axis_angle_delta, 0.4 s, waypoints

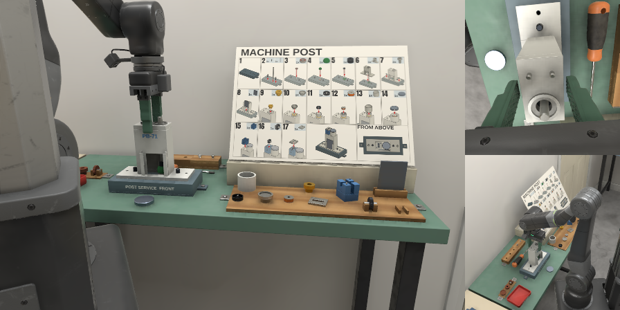R 275 -233 152, 0 0 -100, 85 -53 0, 52. Camera -490 -96 303, 88 -39 -28, -40 -91 -1

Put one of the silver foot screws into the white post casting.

position: 1.6 -3.5 4.3; rotation: -0.01 -0.01 1.00 15.1; gripper: 2.3
